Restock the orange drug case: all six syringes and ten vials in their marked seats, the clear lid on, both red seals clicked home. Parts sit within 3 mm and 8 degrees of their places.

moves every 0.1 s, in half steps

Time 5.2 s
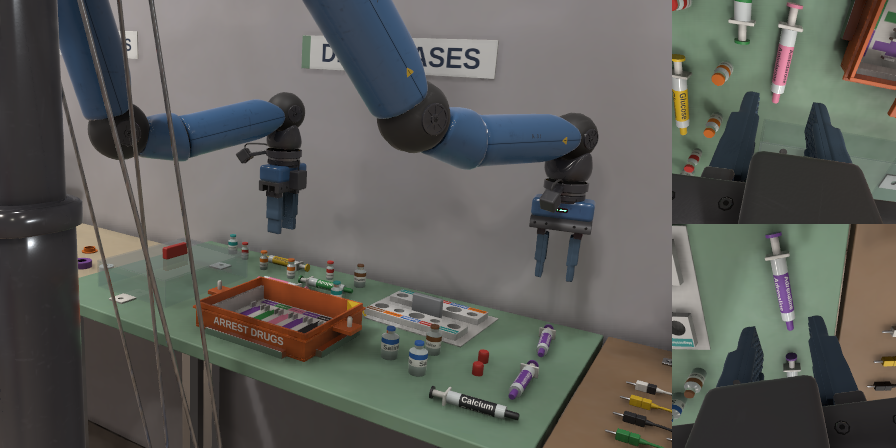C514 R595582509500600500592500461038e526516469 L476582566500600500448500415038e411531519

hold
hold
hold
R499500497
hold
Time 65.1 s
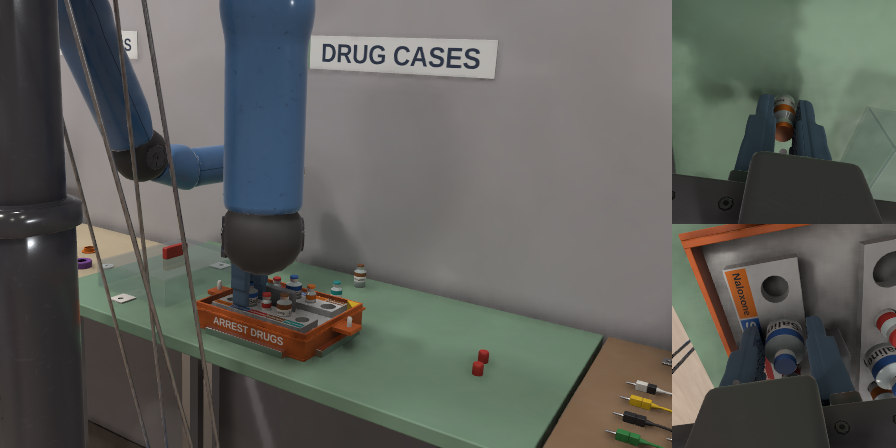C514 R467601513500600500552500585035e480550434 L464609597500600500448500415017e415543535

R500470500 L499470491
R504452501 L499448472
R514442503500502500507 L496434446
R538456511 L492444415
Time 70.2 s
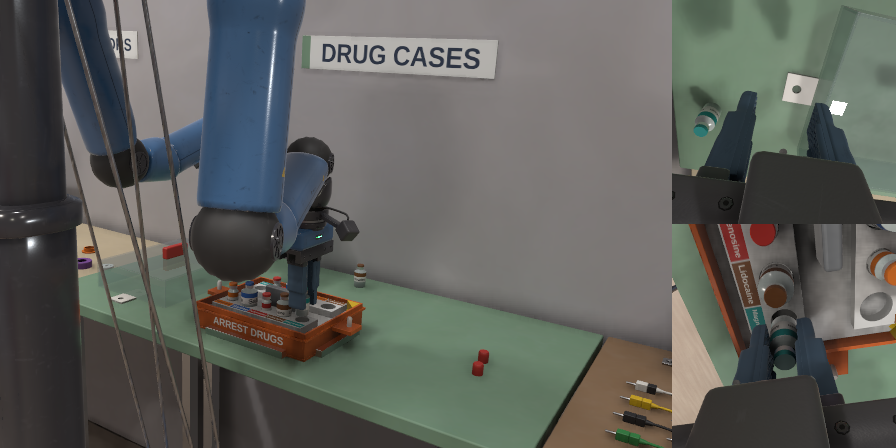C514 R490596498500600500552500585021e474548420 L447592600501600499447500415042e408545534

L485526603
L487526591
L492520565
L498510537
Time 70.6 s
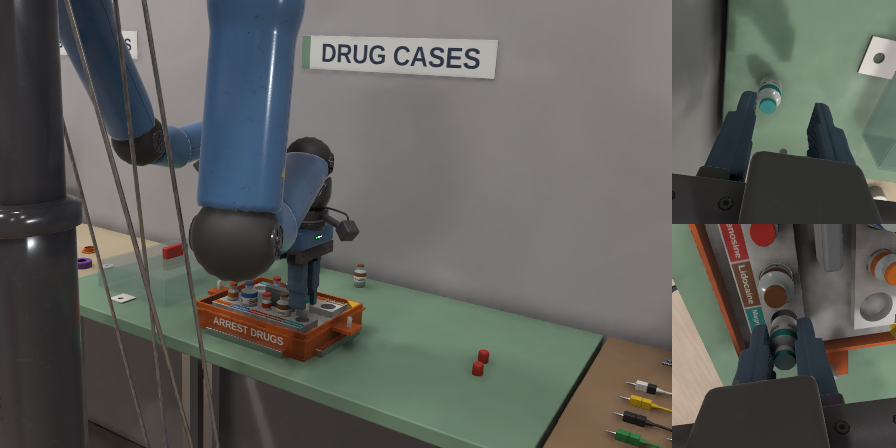C514 R490596498500600500552500585021e474548420 L443598622501600499448500415042e411537549

L499504516
L499502504502500501500
hold
hold
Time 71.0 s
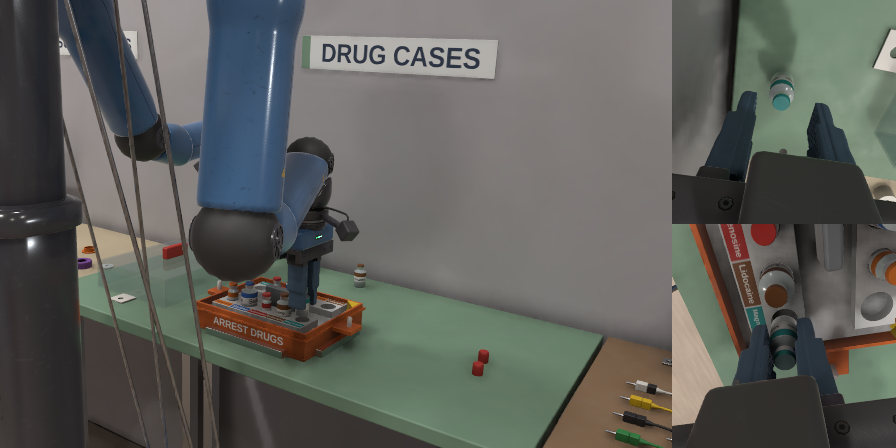C514 R490596498500600500552500585021e474548420 L443598624501600500448500415042e411536551

hold
hold
L502500501
hold
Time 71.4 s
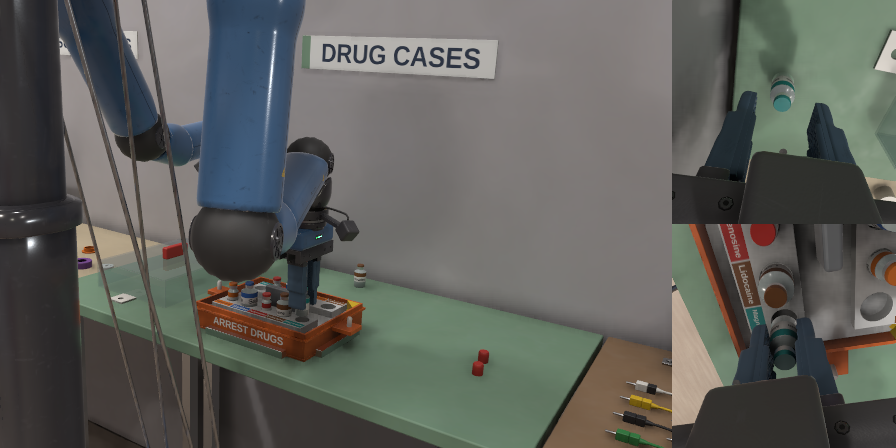C514 R490596498500600500552500585021e474548420 L443598625501600500448500415042e412536551

hold
hold
R500504500 L500512500
R500508500 L499528502
R500516500 L499538502
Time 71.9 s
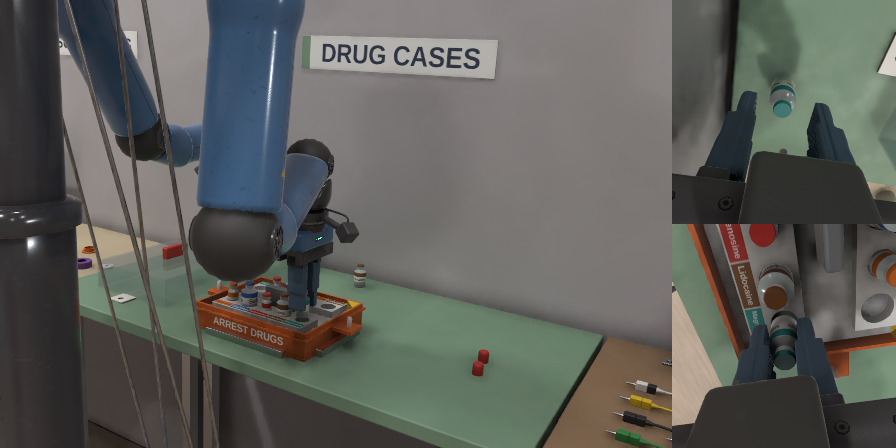C514 R490597498500600500552500585021e474548420 L443602625501600500447500415042e412536551

R500520500 L499542502
R500518500 L500534500
R500514500500500500510 L500520500502500501473
R500506500500500500508 L500508500
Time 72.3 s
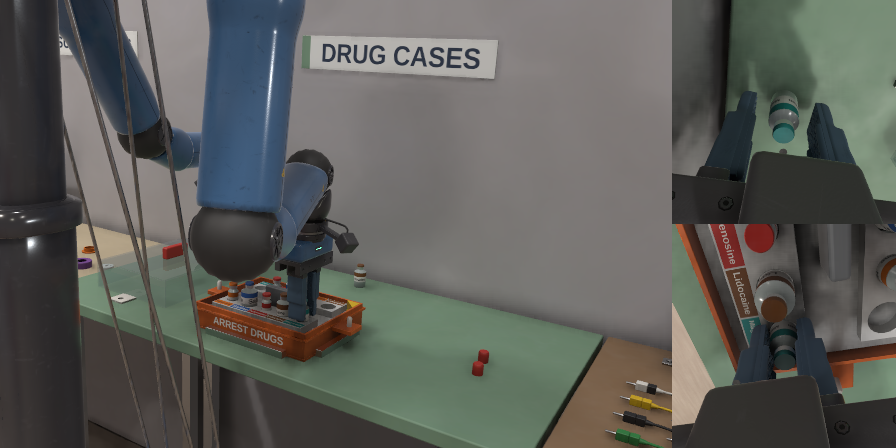C514 R490601498500600500552500585021e474548420 L443609625500600500448500415042e412535552

L501502498
hold
R500500500
hold
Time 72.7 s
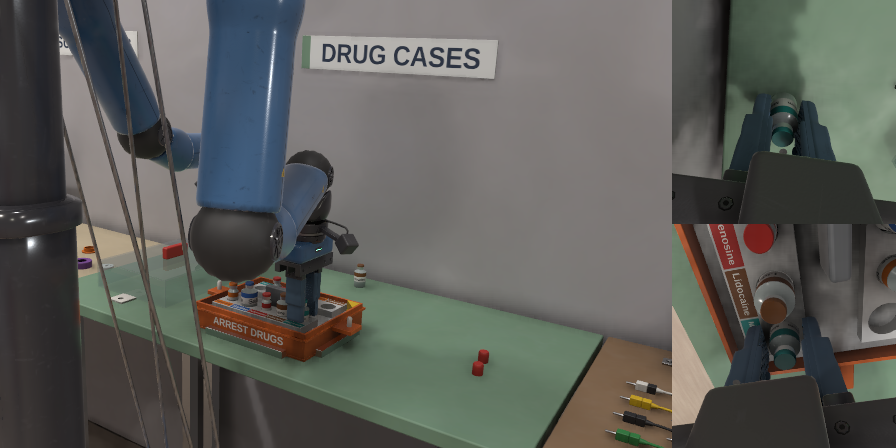C514 R490601498500600500552500585029e474548420 L443609625500600501448501415021e412535552

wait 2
R500498500 L500498500500500500494
R500486500 L501486498
R500470500500500500516 L501468492
R504456512 L508446471
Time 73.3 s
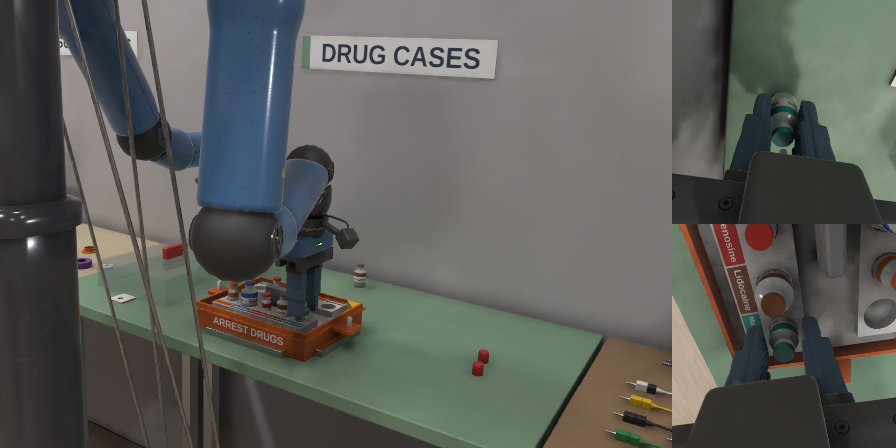C514 R491598498500600500552500585029e474548420 L443606624500600501448501415021e412536551

R510454527 L514428448
R520468553 L523436417
R528486578 L531456392
R536496597 L536480379497500501500
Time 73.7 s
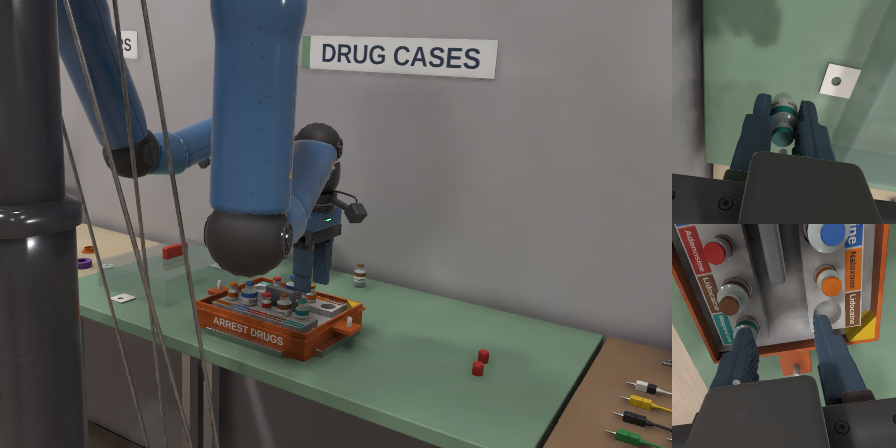C514 R494591509500600500552500585045e477550434 L448592607500600501447501415021e410543537

R542500612 L535496375
R542500616 L536502371
R541498614 L534502370
R541500614 L534500370
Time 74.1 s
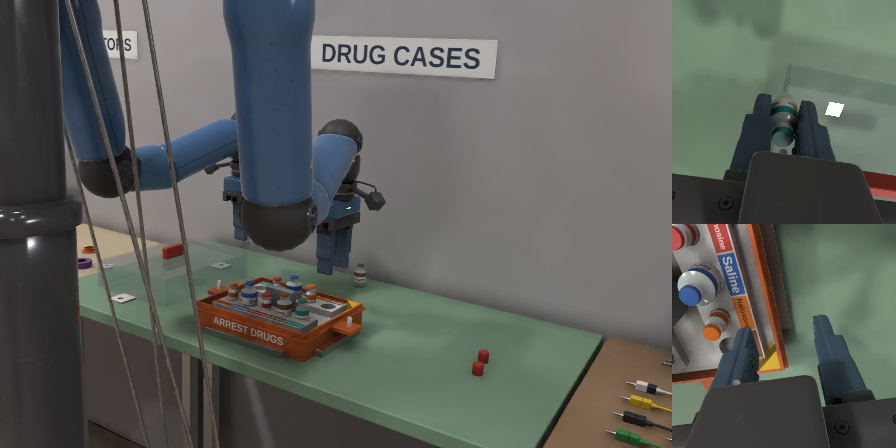C514 R502591532500600499552501585045e484548459 L456592583500600501448501415021e405548520

R541506614 L536500371
R541514614503500499500 L536504371
R541520614 L536508373
R538524604 L532512384
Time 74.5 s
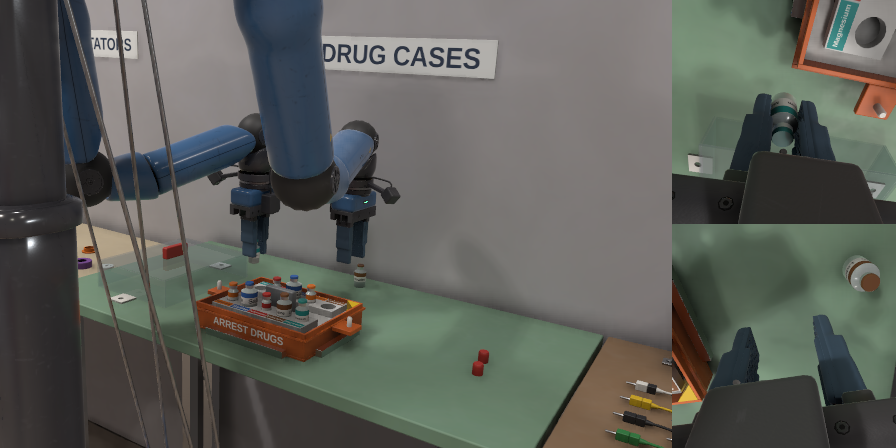C514 R512594560500600499552501585045e491539484 L465592551499600501447501415021e398550510

R531524587 L528518402
R521518560 L520516429
R513510536 L511510455
R505506517 L505506479
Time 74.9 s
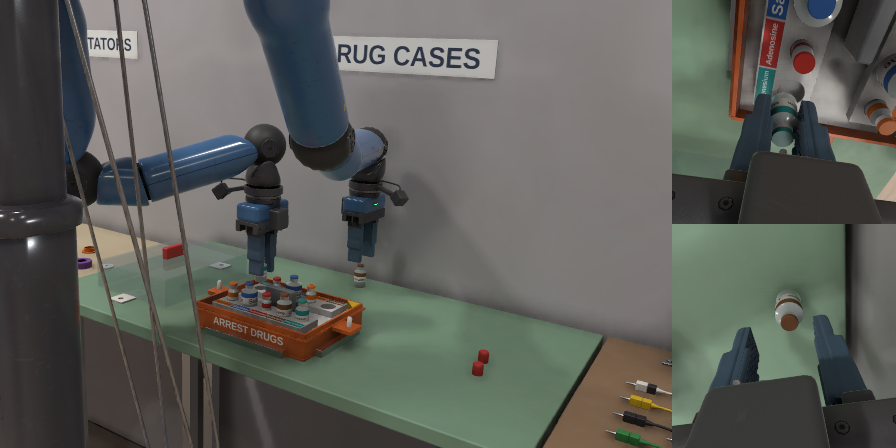C514 R517598575500600499552501585045e495528499 L470595535499600501448500415021e396550507

hold
hold
hold
R500514500 L500504500
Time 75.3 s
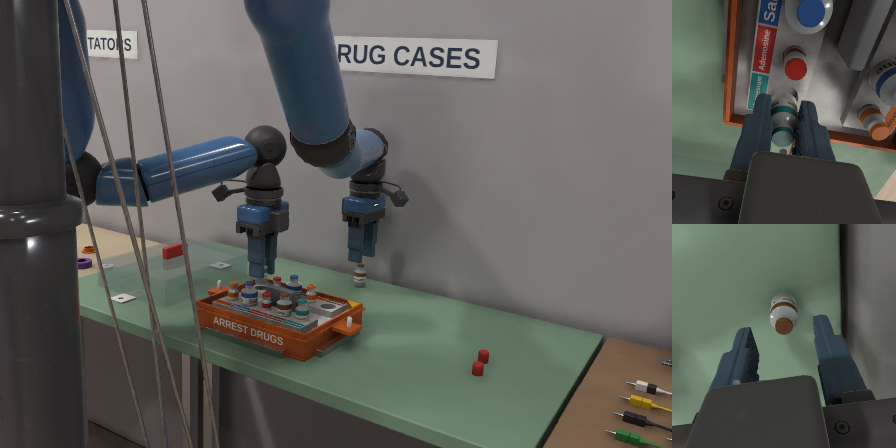C514 R518598576500600500552500585045e496527500 L470596534500600500448500415021e396550507

R500530500 L501508498
R498540499 L501514498
R498542499 L500520500
R500532500 L498520499
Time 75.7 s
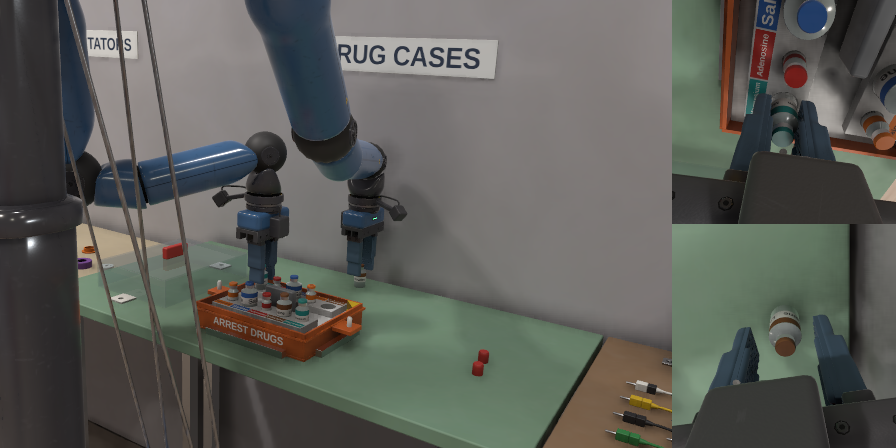C514 R517606575500600500552500585045e496525502 L470599534499600500448500415021e395550507

R500520500500500500473 L500514500501500498510
R500510500 L500506500501500498508
hold
R500498500
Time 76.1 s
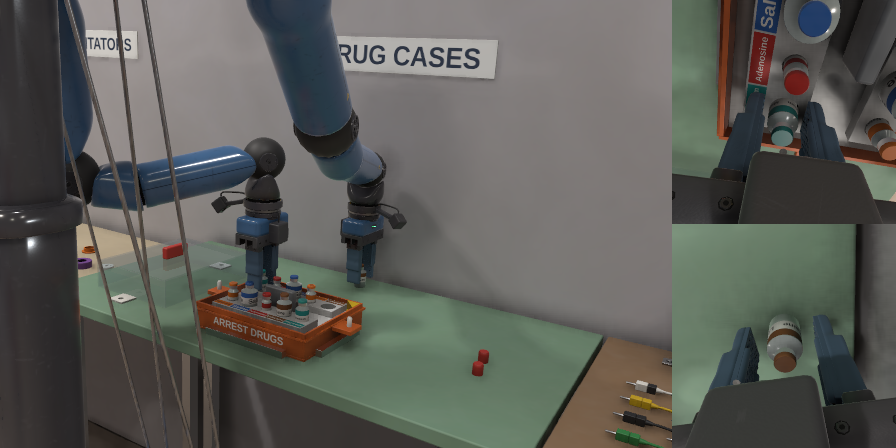C514 R517609576500600500552500585045e497524503 L470601534500600500448501415031e395550507

hold
hold
hold
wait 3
R500498500 L500498500
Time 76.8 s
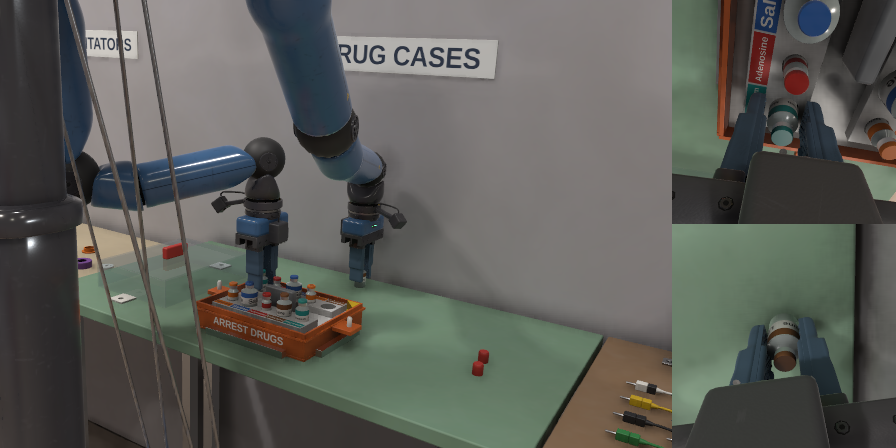C514 R517609576500600500552500585024e497524503 L470601534500600500448501415029e395550507

R499486497 L500486500
R498470495 L498470499500498500503
R494450481 L492456504500492500500
R490436463 L483448511500484500500
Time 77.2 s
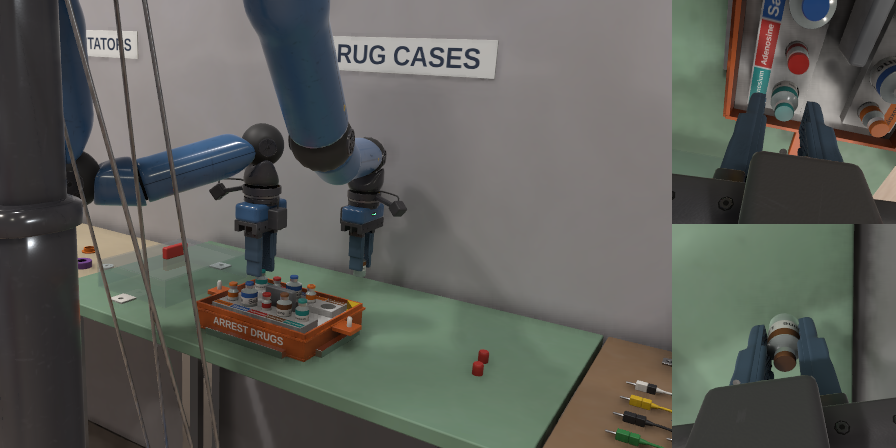C514 R517601573500600500552500585024e495529498 L469593535500600500451501413029e395550507

R483446439 L464460524500468500500
R476464417 L446480539500450500500
R472482404 L430494550500434500500
R470494398 L421498557500424500500
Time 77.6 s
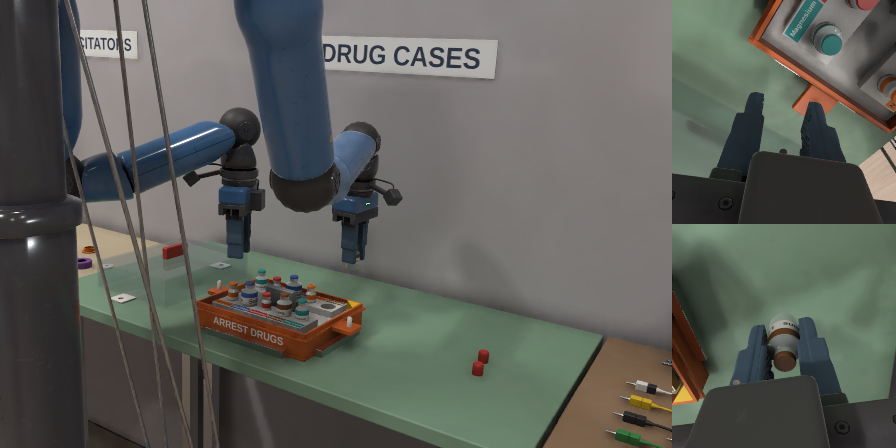C514 R512594554500600501552499585024e490541480 L456589544501600500492500400032e390550505

R470502397 L416500560499422502500
R470502397 L416502560499420502500
R470502397 L416500560500420500500
R472502399 L416500560502420501500
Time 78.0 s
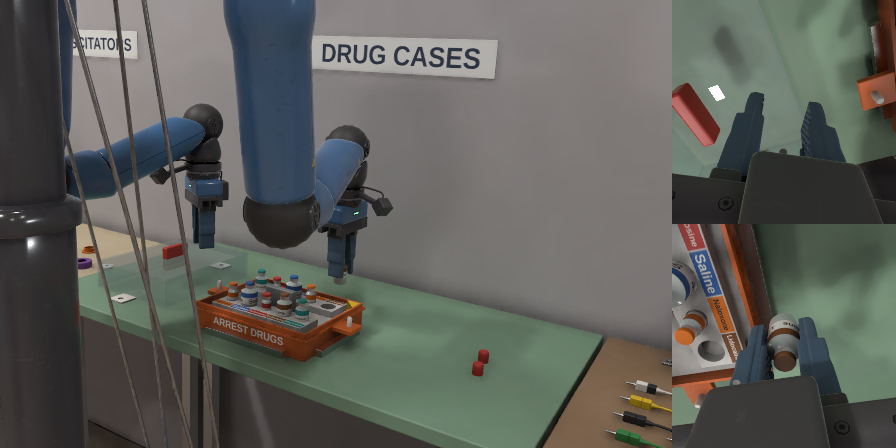C514 R505594531500600500552500585024e484549458 L437589557501600499551499414032e386550499

R473504406 L423500556501428503500
R478506418 L434500549501436503500
R484508442 L451502538502452501500
R489508464 L469502523500472500500
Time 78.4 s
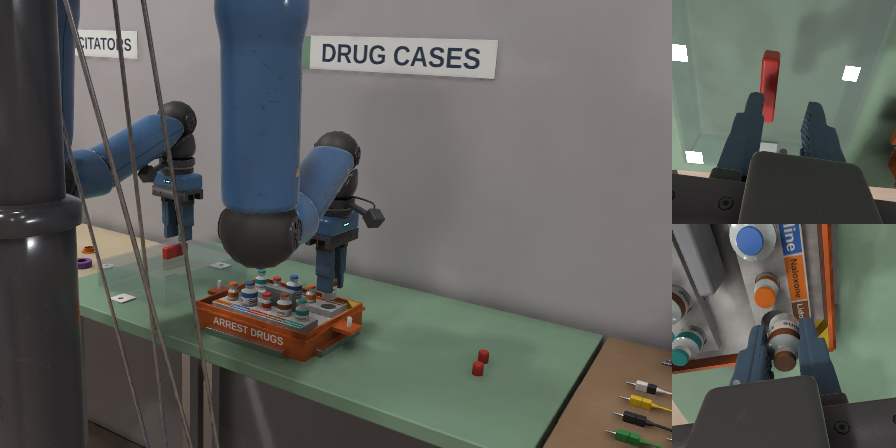C514 R501595515500600500552500585024e479550441 L423589566501600500582499443032e388550497

R495506483 L485500512499486502500
R499502496 L496500505
hold
hold
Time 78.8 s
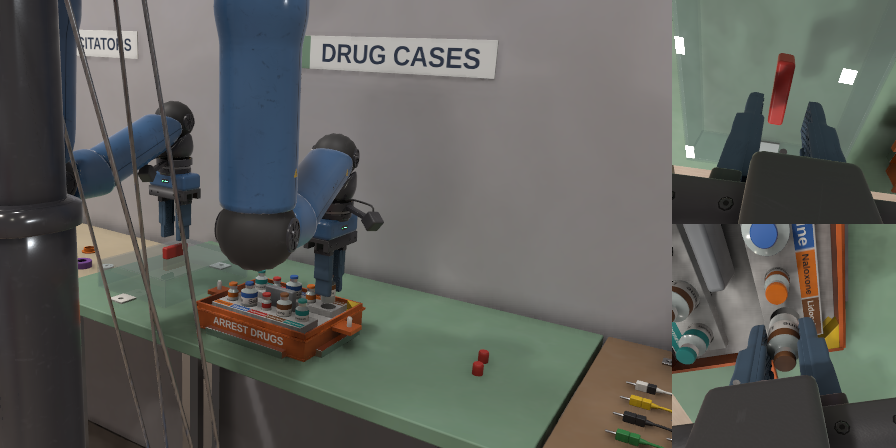C514 R501596514500600500552500585024e478550439 L422589567500600500584500446032e388550497

R500504500 L499510504
R502510501 L500522506
R502516501 L500532506
R500520500 L499536504
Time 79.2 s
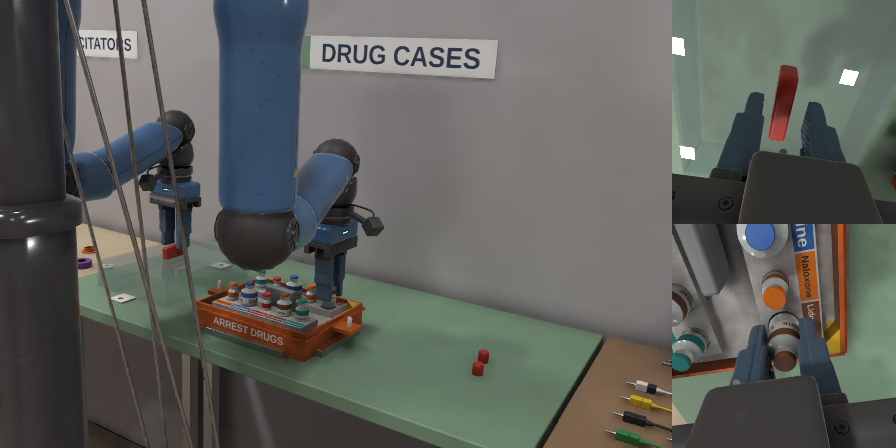C514 R501598514500600500552500585024e478550439 L422595568500600500584500446032e388550497

R500520500 L499528502
R500514500 L500516500
hold
R500502500 L501502498
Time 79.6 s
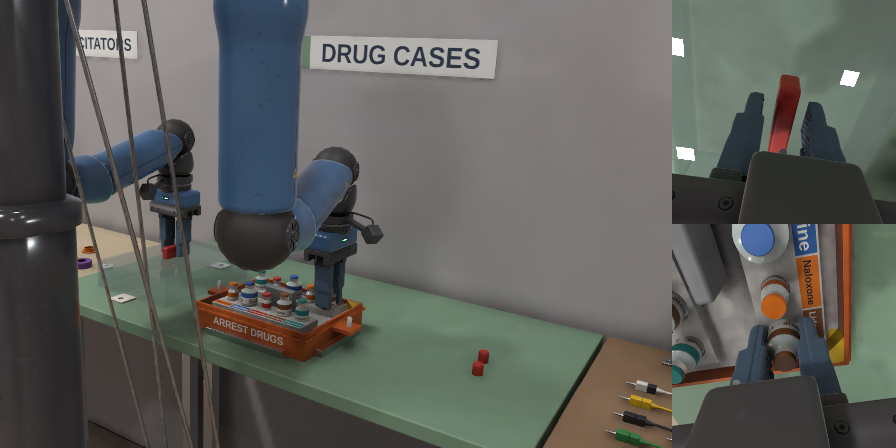C514 R501601514500600500552500585024e478550438 L422598568500600500584500446032e388550497

R500500500500500500510 L500500500500500500468
R500500500500500500508
hold
hold
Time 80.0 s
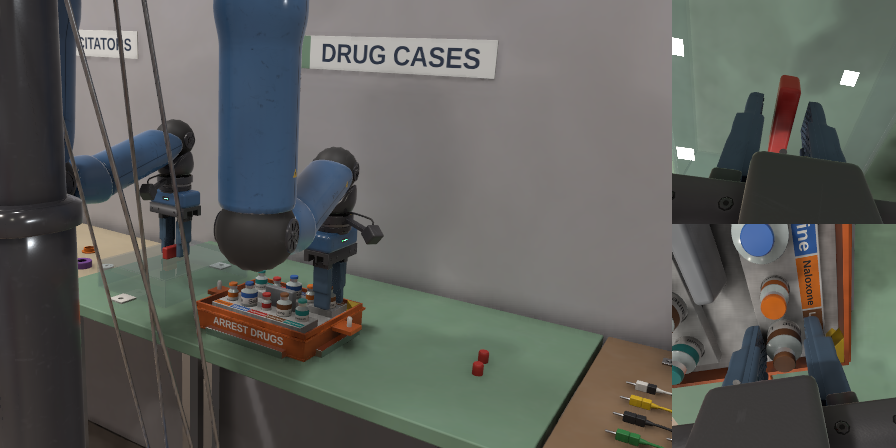C514 R501601514500600500552500585032e478550438 L422598568500600500584500446032e388550497

hold
hold
hold
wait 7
R500496500 L498494499
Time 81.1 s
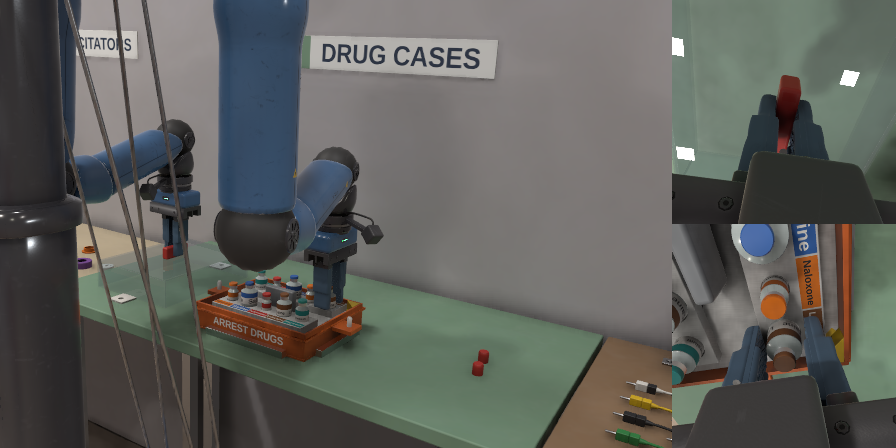C514 R501601514500600500552500585032e478550438 L422598568500600500584500446014e388550497

R500482500e500482500 L498480499e499482497
R500466500e500464500 L500464500e499464497
R500456500e500456500 L500456500e499456497
R499458497e500458500 L501454498e499458497
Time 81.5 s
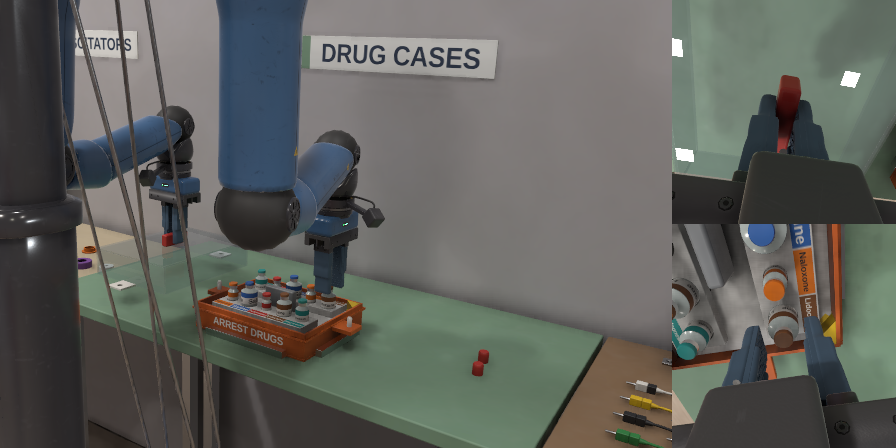C514 R501593514500600500552500585032e478544438 L422590568500600500584500446014e388543497

R501466498e500462500 L501462498e499462497
R500484500e500478500 L500480500e499478497
hold
hold
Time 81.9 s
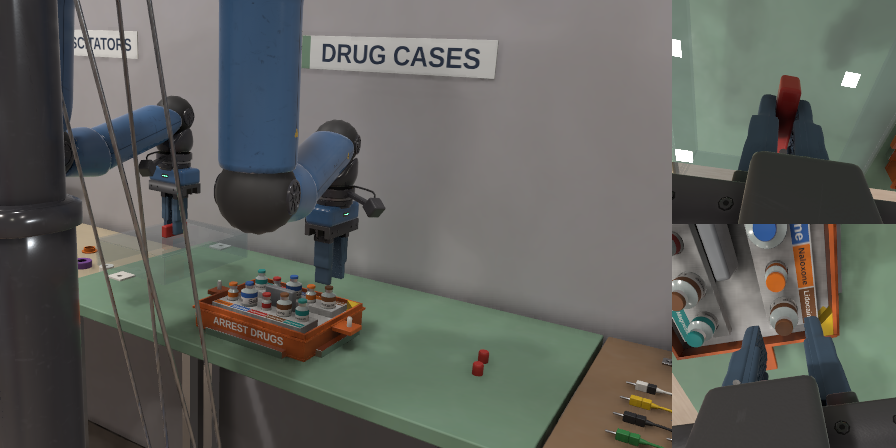C514 R501590514500600500552500585032e478539438 L422587568500600500584500446014e388538497

hold
hold
R509498493 L510492489500508500500
R519498488500500500505 L525484477500518500500
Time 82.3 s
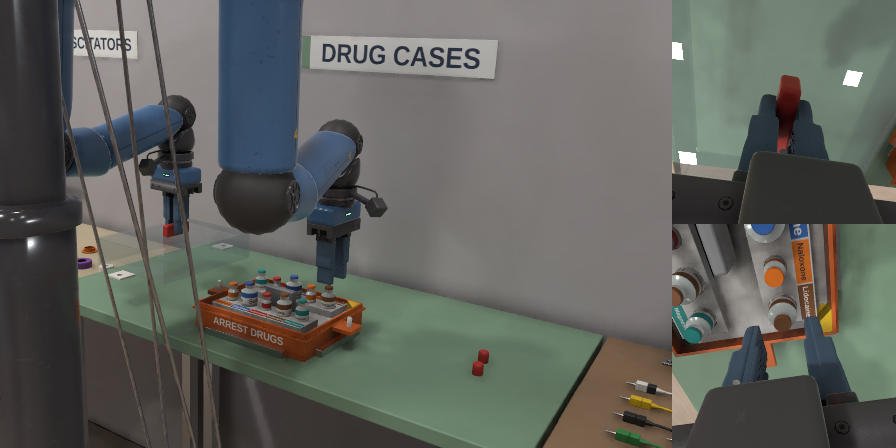C514 R502590513500600500552500585032e478539438 L424586567500600500582500442014e388538496

R534500476 L544472458501534498500
R550500466 L565462440501550498500
R563500458 L581460424500564500500
R571500453 L591460415500572500500
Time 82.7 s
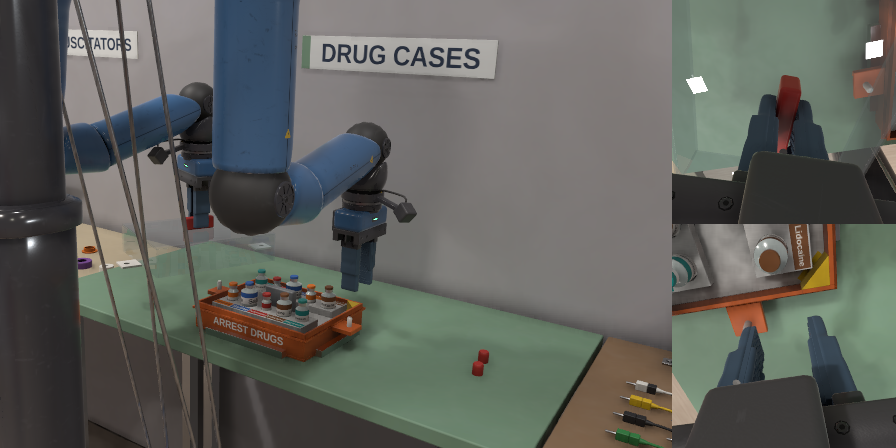C514 R514590506500600500552500585037e476539436 L439578553500600501551501414014e384538497

R576498452 L595468410500574500500
R575498454 L597478411498574499500
R575500454 L596488413498574499500
R576502452 L596496413498574499500
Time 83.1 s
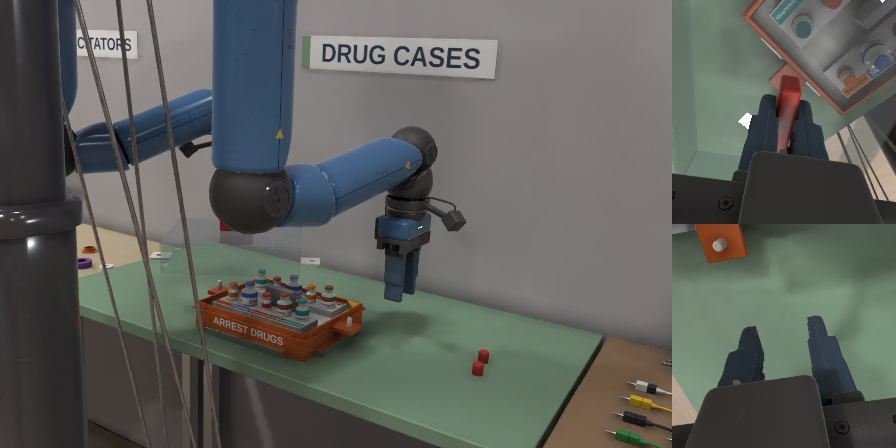C514 R531590496499600500552500585037e476539438 L460575533499600501496501400014e388539504

R574506452 L593498414498572499500
R576510452 L587498420498566499500
R576520452 L569498435499554497500
R573526453 L550502454501538498500
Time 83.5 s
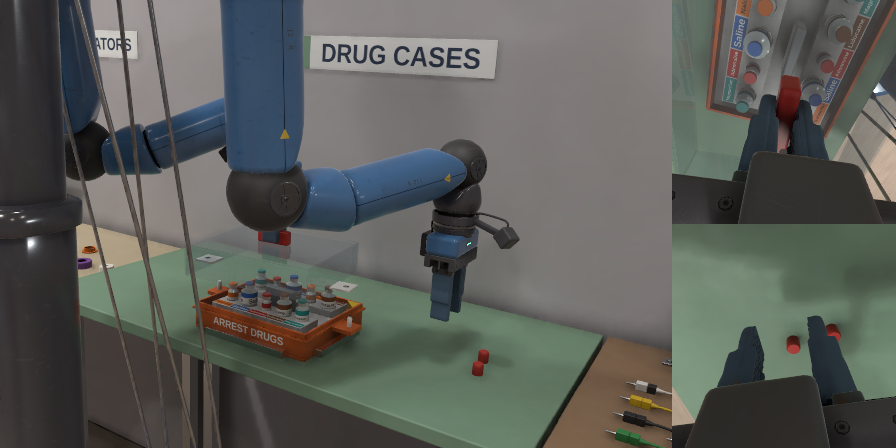C514 R548594485499600500552500585037e480539442 L478575518500600501452500412014e400539507

R565526459 L527516476500520500500
R556522467 L510530491498508499500
R540516476 L501534498
R524510485 L499526502
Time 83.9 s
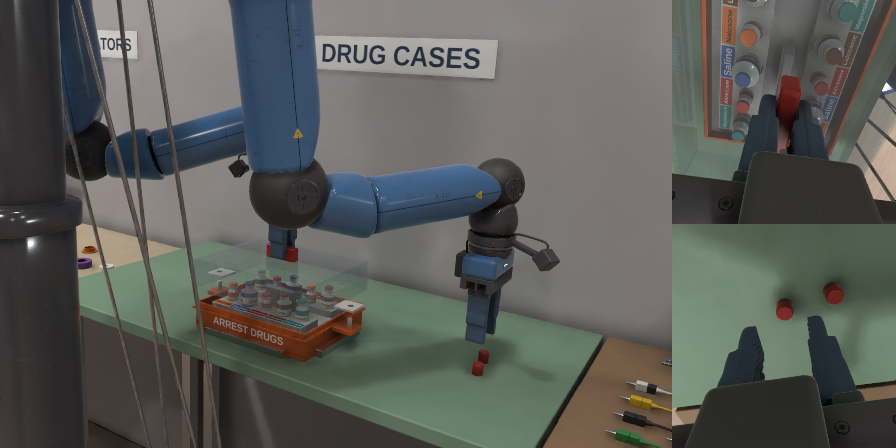C514 R559598479500600500552500585037e486538445 L480582516500600500446500416014e402538507

R511504493 L499512502
hold
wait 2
L500498500
R498502499
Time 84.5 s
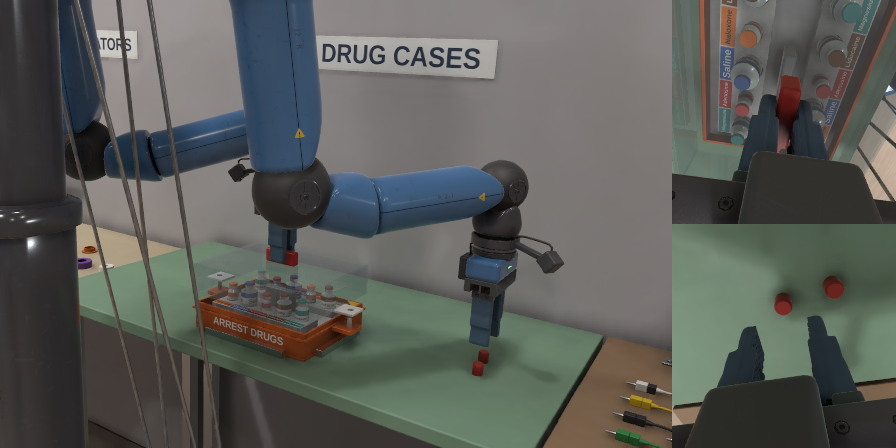C514 R560599478500600500552500585037e487538445 L480583516500600500447500415014e402538507

R496516501 L499502497
R494534504 L499508497
R495548502 L500516500
R497552501 L500520500
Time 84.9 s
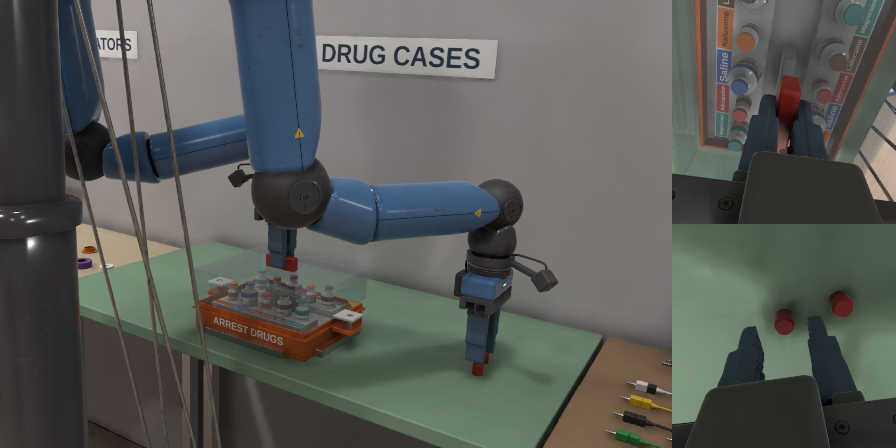C514 R559607478500600500552500585037e487538445 L480586516500600500447500415014e401538507

R497540501 L500520500
R500526500 L500516500
R500512500
hold
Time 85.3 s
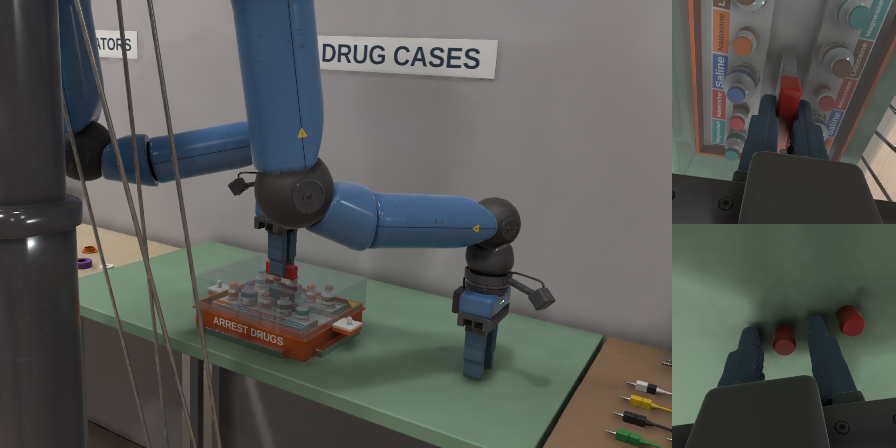C514 R559612479500600500552500585037e488538446 L480589516500600500447500415014e401538507

hold
hold
R500498500500500500463 L500500500502500501516
hold
hold
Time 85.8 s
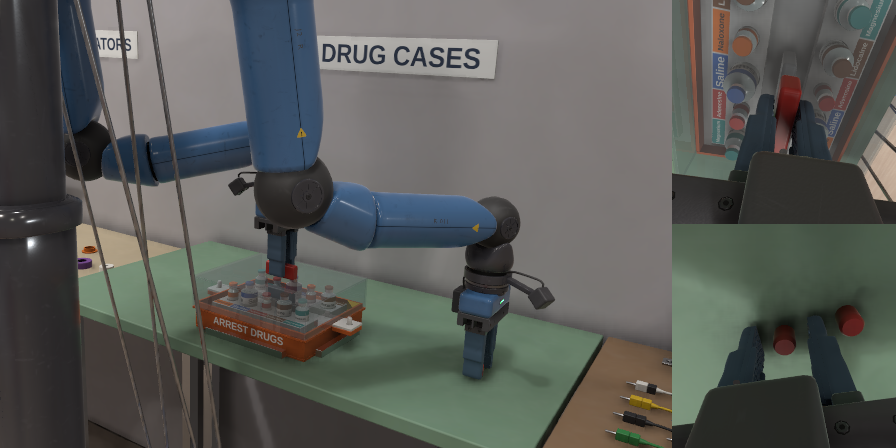C514 R559612479500600500552500585036e488538446 L480589516500600500447500415017e401538507

hold
hold
hold
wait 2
R498492499 L494498504500500500508
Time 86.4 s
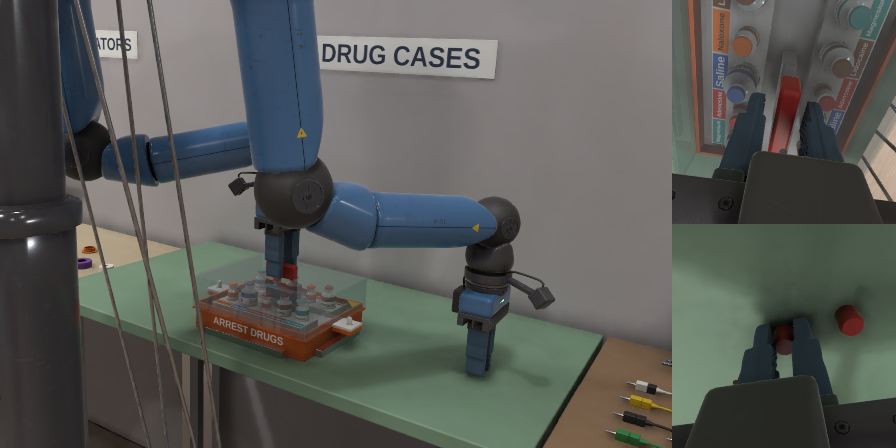C514 R559612479500600500552500585016e488538446 L480589516500600501447500415030e401538507

R496478501 L485492514
R483458505 L467486533
R468434512 L449484554
R449430518 L434488574
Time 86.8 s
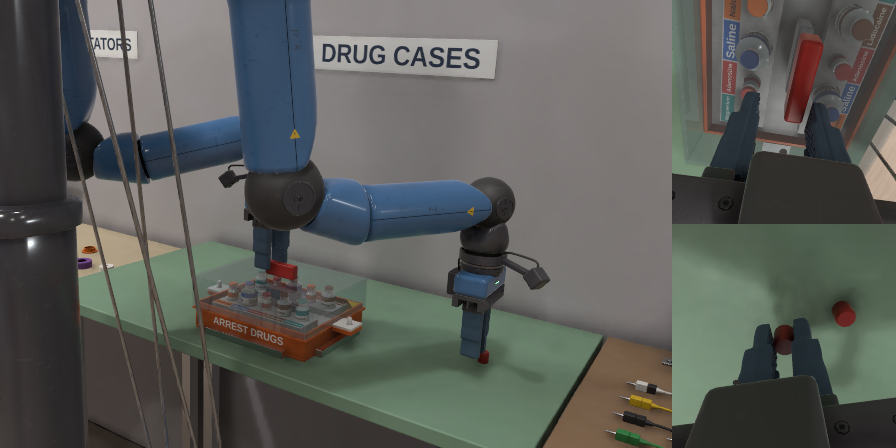C514 R557605479500600500552500585016e484539444 L475587521500600500447500415038e396539507

R433446523 L424496590
R424468529 L425500601
R422488530 L430500605
R422498530 L437498609
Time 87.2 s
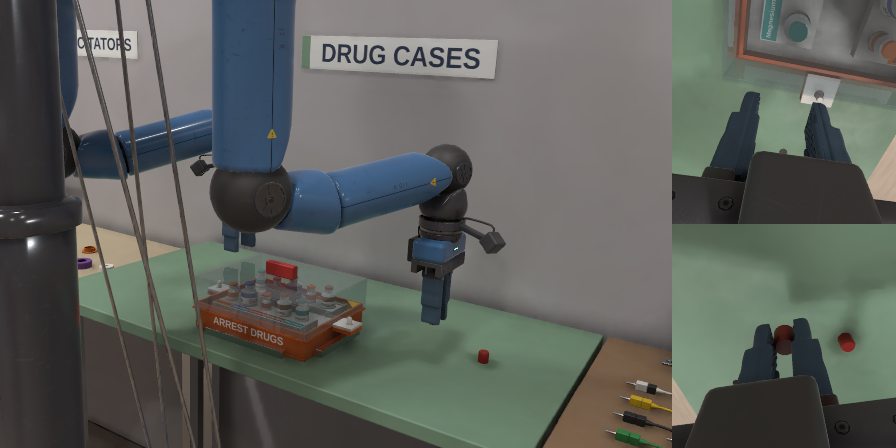C514 R539595486501600500552500585016e475539439 L457586544500600500447500415038e389539504

R424500531 L442498613
R424500531 L447500615
R421502532 L453500617
R424504529 L458500615
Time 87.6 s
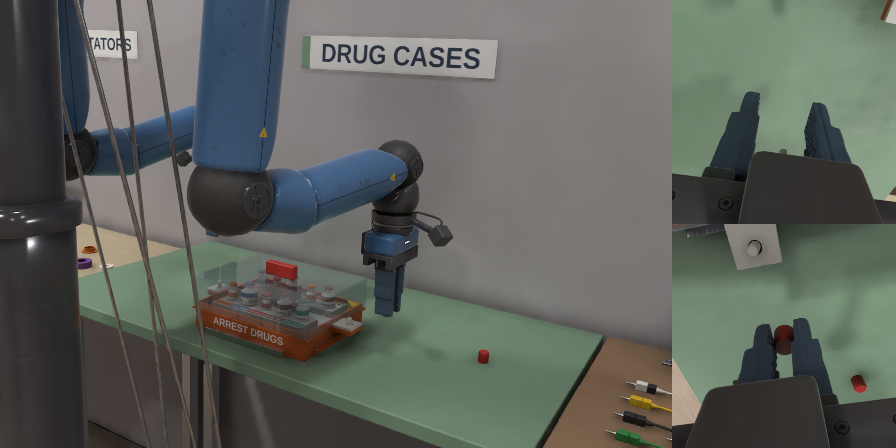C514 R522595492501600499552500585016e470538431 L444586569500600500447500415038e394539508

R434506526502500501500 L466500605
R449508520 L477498583
R468508512 L489498556
R482508504 L496498530
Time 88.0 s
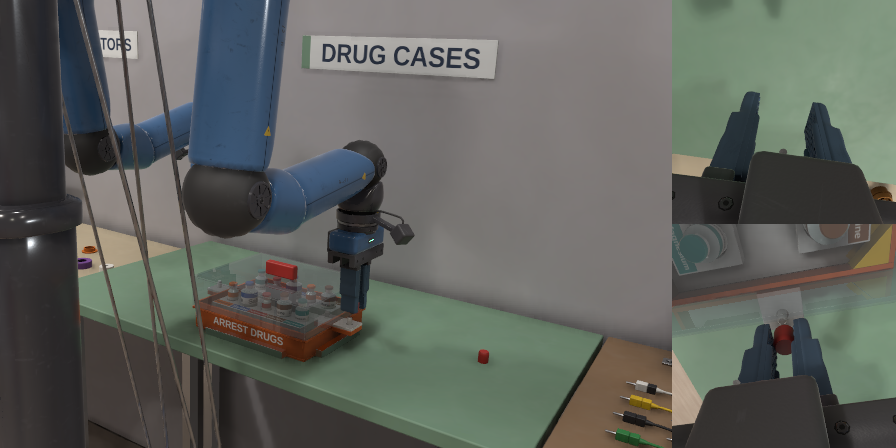C514 R510596497501600500552500585016e471537427 L438586587500600500447500415038e399538518

hold
L499500502
L500500500
hold
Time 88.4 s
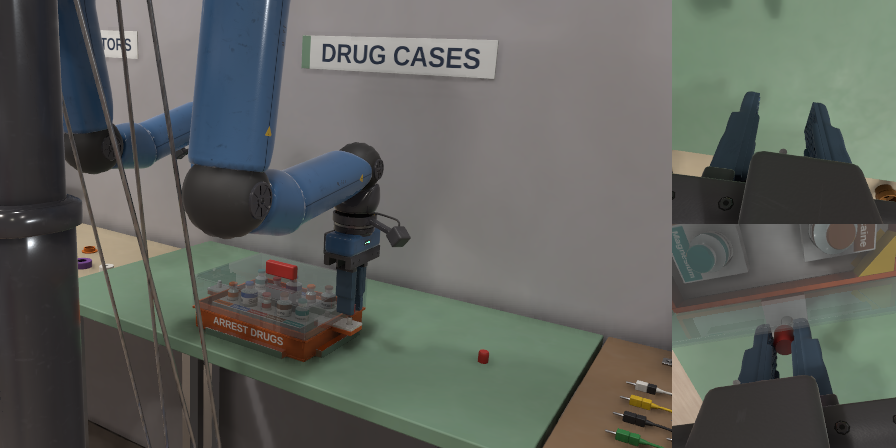C514 R509597497500600500552500585016e471537427 L438585589500600500447500415038e400538519

R501502503
R501508504
R501516503
R500526500
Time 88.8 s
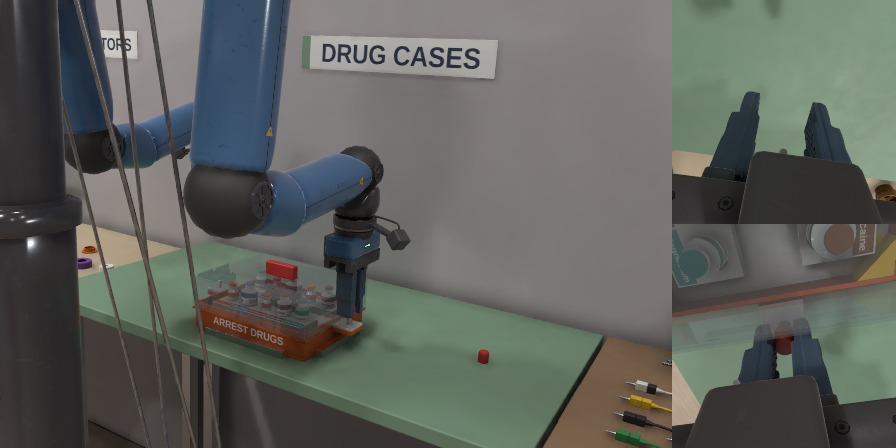C514 R510599497500600500552500585016e471537427 L438585589500600500447500415038e400538519

R500528500
R500524500
R500522500
hold
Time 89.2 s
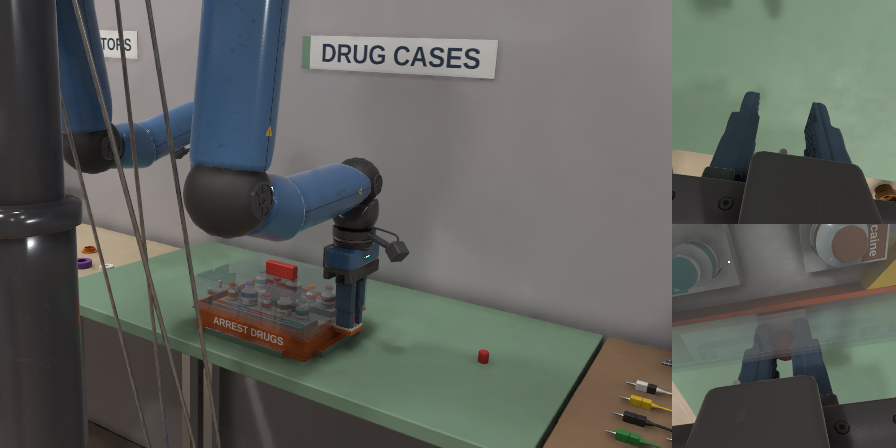C514 R510603497500600500552500585016e471537428 L438585589500600501447501415038e400538519

hold
hold
R500506500
R500502500500502500511
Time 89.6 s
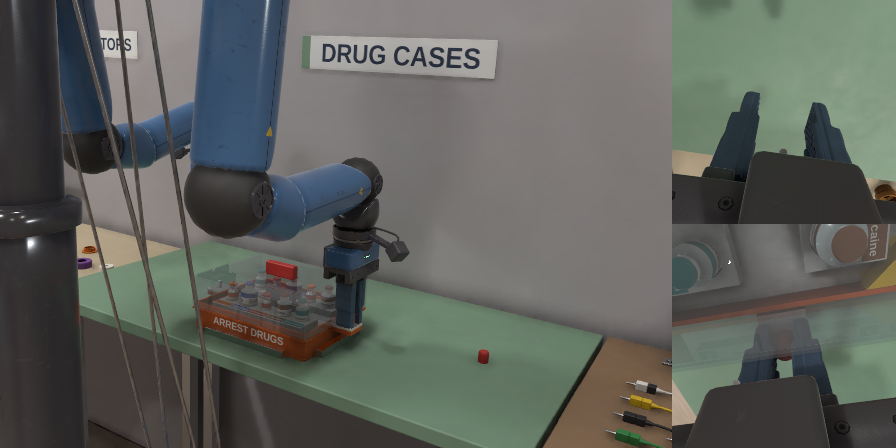C514 R510603497500600500552500585016e471537427 L438586589500600500447500415038e400538519

R500500500
hold
hold
hold
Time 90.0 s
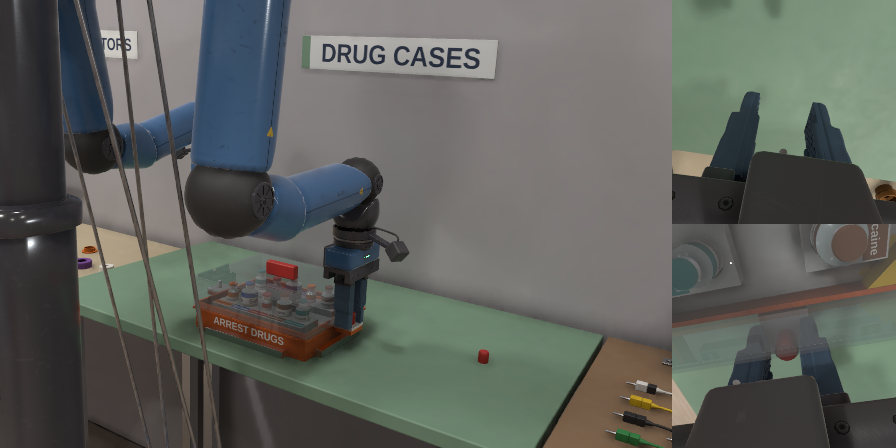C514 R510603497500600500553500585027e471537427 L438585589500600500447500415038e400538519

hold
R502498501
R502490501
R500478500
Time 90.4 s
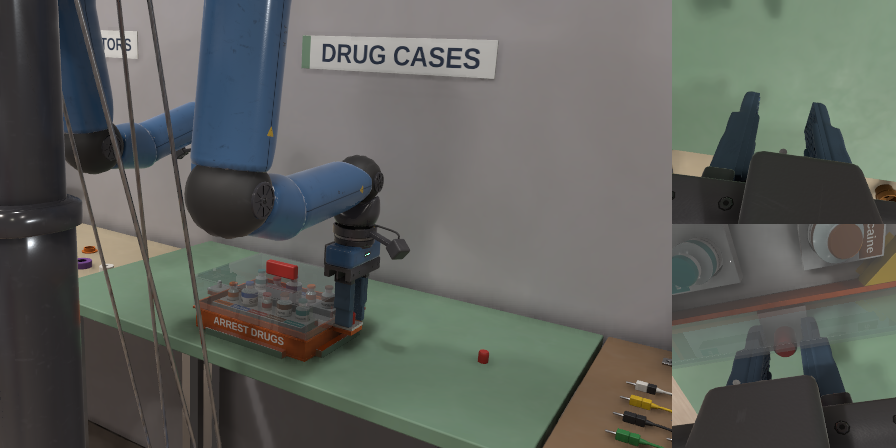C514 R510601497500600500553500585027e471537427 L438585589500600500447500415038e400538519

R499470497
R501468498
R500476500
R500486500
